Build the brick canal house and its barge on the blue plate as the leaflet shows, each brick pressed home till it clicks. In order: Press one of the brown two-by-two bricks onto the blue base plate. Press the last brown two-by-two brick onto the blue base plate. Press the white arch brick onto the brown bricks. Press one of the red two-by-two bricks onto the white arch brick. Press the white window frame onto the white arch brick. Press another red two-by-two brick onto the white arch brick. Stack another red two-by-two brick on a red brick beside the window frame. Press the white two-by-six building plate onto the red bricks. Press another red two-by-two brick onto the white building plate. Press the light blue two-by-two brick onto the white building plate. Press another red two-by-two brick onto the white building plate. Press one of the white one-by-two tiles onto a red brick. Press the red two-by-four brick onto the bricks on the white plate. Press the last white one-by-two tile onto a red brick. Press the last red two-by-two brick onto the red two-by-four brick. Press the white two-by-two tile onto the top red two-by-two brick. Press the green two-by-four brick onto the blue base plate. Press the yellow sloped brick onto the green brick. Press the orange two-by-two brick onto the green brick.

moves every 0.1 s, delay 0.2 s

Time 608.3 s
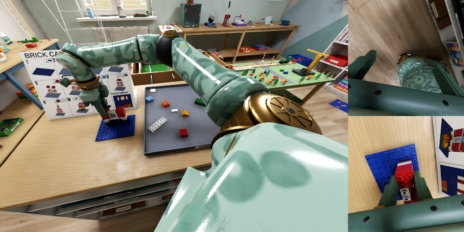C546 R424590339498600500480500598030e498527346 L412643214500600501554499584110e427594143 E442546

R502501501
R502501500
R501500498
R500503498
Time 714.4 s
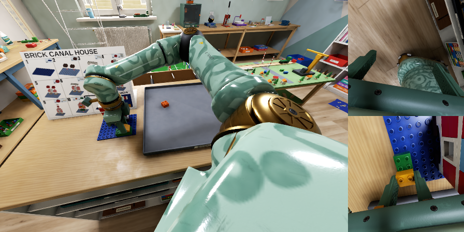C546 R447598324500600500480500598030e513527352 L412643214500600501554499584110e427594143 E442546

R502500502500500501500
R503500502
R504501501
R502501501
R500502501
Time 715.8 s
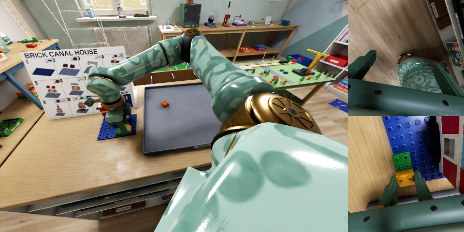C546 R448599325500600500480500598041e514528352 L412643214500600501554499584110e427594143 E442546

R501497500
R500488500
R500479499500500500471
R498484498
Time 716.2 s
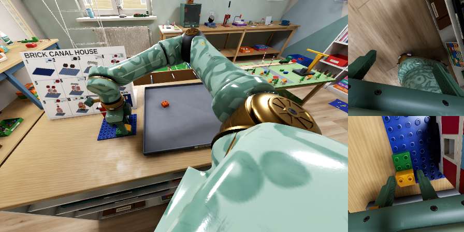C546 R448598325499600500480500598041e514527352 L412643214500600501554500584110e427594143 E442546

R497495498
R497505499
R499510500
R501511500
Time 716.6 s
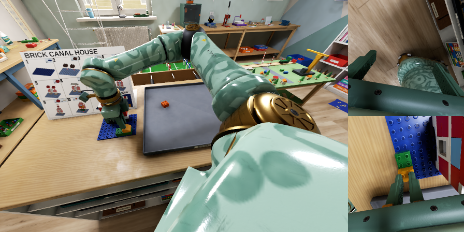C546 R447594324500600500480500598012e514525352 L412643214500600501554500584110e427594143 E442546

R501512500
R501513500
R501512500
R501508500
R501503500
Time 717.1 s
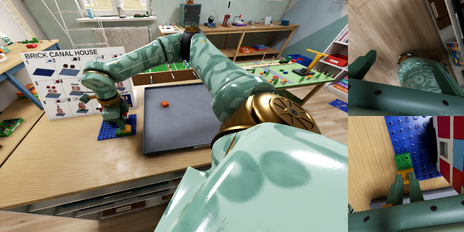C546 R446595325499600500480499598013e513526352 L411643215500600501553499584110e426595144 E442546

R501502500
hold
hold
hold
R508492499500503500500
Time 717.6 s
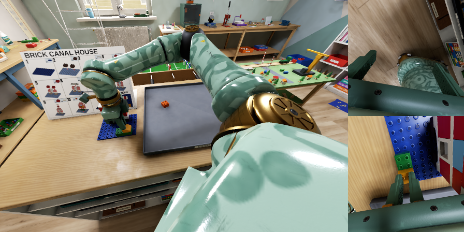C546 R447595324499600500480500598013e513526352 L412643214500600501554499584110e427594143 E442546

R518483501500507500500
R530483517500518500500
R539492534500529500537e548500508
R542501545499535500500e553505506
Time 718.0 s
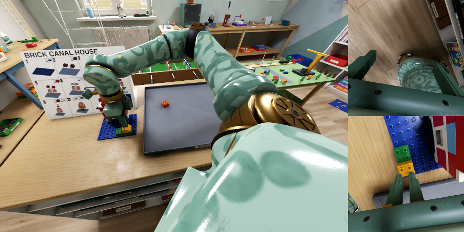C546 R454590327499600501493499600012e521524354 L412643214500600501554499584110e427594143 E442546

R540505548499536499500e549510503
R539508549500536499500
R538510550500536499500
R537512550500536499500
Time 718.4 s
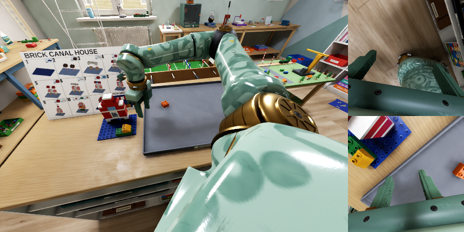C546 R470592347499600500543500590049e543528355 L412643214500600501553499584110e427594143 E442546

R535513549500535499500
R529514541501526499500
R522513532501515499500
R513509519501507500500
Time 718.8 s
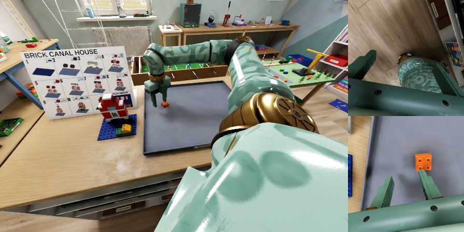C546 R484597366500600499579500561049e555534353 L412643214500600501554499584110e427594143 E442546

hold
hold
hold
hold
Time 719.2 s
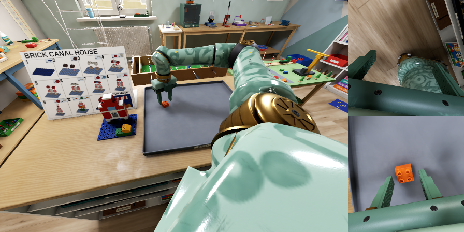C546 R487599371500600500583500556049e558535353 L412643214500600501554499584110e427594143 E442546

R499508499
R497515498
R498513499
R500506500500500500470
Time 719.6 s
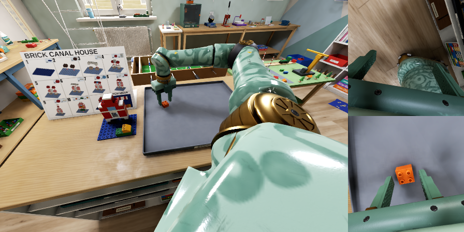C546 R486602371500600500583500556049e557535353 L412643214500600501554500584110e427594143 E442546

R501502500
hold
hold
hold
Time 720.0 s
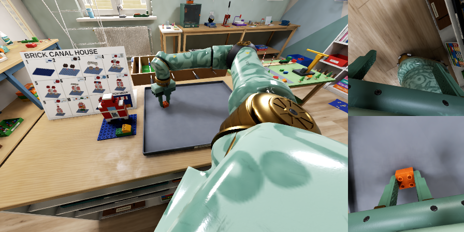C546 R486604371500600500583500556030e556536353 L412643214500600501554499584110e427594143 E442546

hold
R493492490500497500500
R485484478500492500500
R475479464500482500500e482488504
R467480454500473500500
R463482450500468500500
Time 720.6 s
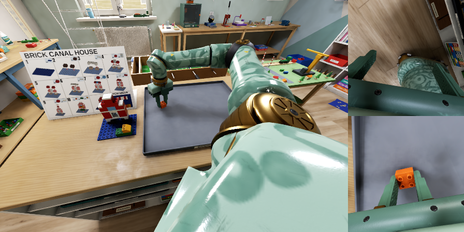C546 R480599362500600500574500567030e552533354 L412643214500600501554500584110e427594143 E442546

R462484449499467500500
R461484449499467500500
R460485450500467500500
R458485452500466500500
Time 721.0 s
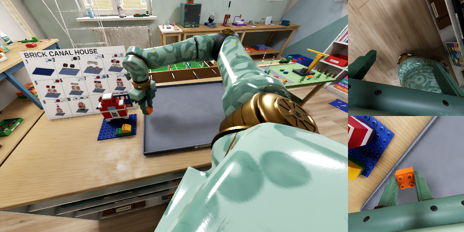C546 R465592341500600500535500593030e535527355 L412643214500600501554500584110e427594143 E442546

R456487456499467500500e446484488
R455493471499472501500e449488485
R457501487500479501500
R473519497500489501500
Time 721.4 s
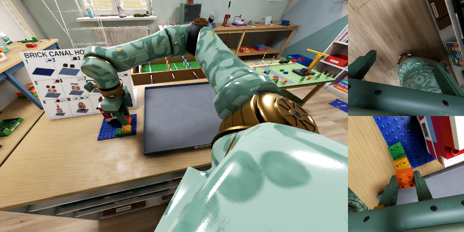C546 R447587324501600501490499600030e513521351 L412643214500600501553500584110e427594143 E442546

R490532500500496501500
R500529501
R503517501
hold
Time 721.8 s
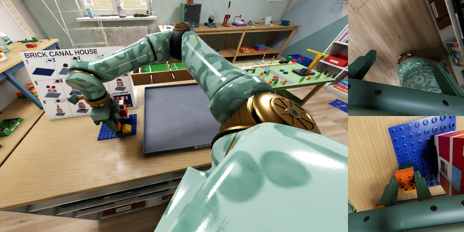C546 R440597323501600501480500598030e506526349 L412643214500600501554500584110e427594143 E442546

hold
hold
R502501501
R503500502
R504500502
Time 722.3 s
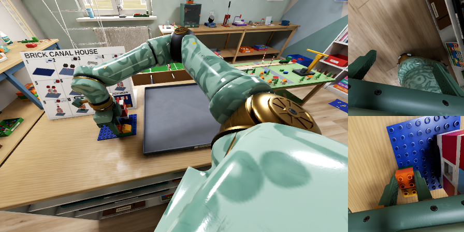C546 R440598323500600500480500598030e506526350 L412643214500600501554499584110e427594143 E442546

R504501501
R502501501
R500501501
R500503501
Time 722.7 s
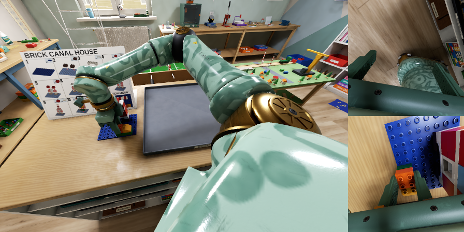C546 R441598323500600500480500598030e507526350 L412643214500600501554499584110e427594143 E442546

R500506500
R500508500
R500508500
R500503500
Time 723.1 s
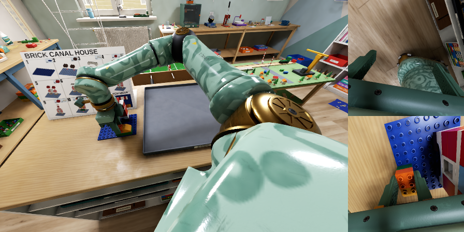C546 R441599323500600500480500598030e507527350 L412643214500600501554499584110e427594143 E442546

R501500500500500500511
hold
R500499499
hold
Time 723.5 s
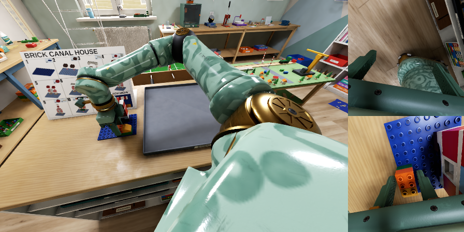C546 R441599323500600500480500598041e507527350 L412643214500600501554499584110e427594143 E442546

R500497500
R500488500
R501480500
R501484499
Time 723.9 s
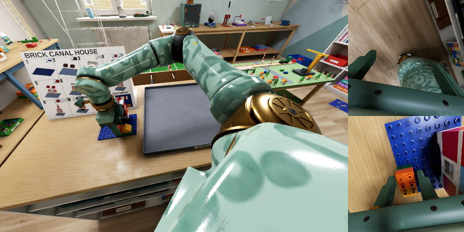C546 R441597323500600500480500598041e507526350 L412643214500600501554500584110e427594143 E442546

hold
hold
R500500500500500500471
hold
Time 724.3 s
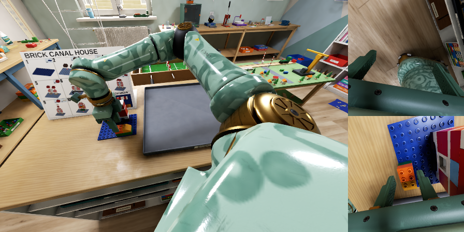C546 R441594323500600500480500598041e508524350 L412643214500600501554500584110e427594143 E442546

R501500499
hold
hold
R500505500
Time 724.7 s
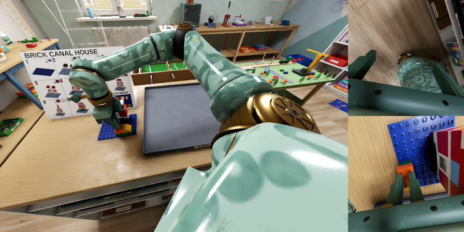C546 R441594323500600500480500598012e508524350 L412643214500600501554499584110e427594143 E442546

R500510500
R501512500
R501512500
R501513500
